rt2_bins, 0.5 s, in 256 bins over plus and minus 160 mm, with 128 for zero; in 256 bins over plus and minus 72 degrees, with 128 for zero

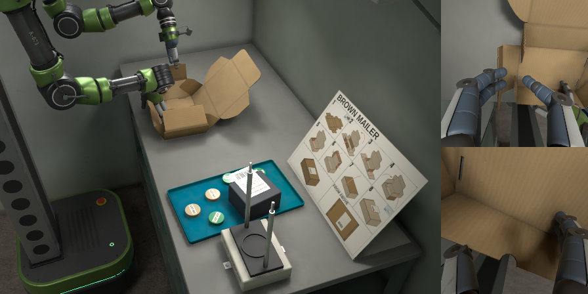R 429 -42 823, 4 11 -99, 41 -91 -9, 126, tips 0 -75 145, 12 74 146, -12 76 145. L 553 76 963, 9 2 -100, -11 -99 -3, 26, tips 0 22 146, 12 -21 146, -12 -21 146. Base. Camera 175 -1364 1814, 28 70 -66, 93 -37 0

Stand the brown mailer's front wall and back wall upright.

0 128 128 128 128 128 128 17 128 128 128 128 128 128 128 126 129 143 120 79 131 134 129 202 128 128 128 128 128 128 128 128 128 128 128 128
